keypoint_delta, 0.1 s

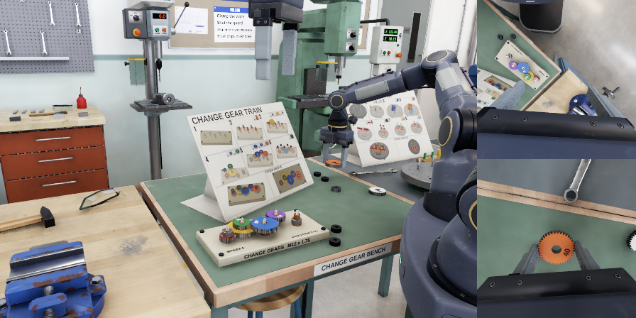R 350 389 1267, 0 100 0, 67 0 -75, 62. L 62 32 602, 0 100 0, -42 0 -91, 110. Base. Camera 449, 0 29 96, 100 -1 0

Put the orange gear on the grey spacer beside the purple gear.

R477490452507501491493500506 L500500500500500500500500500 B500500500
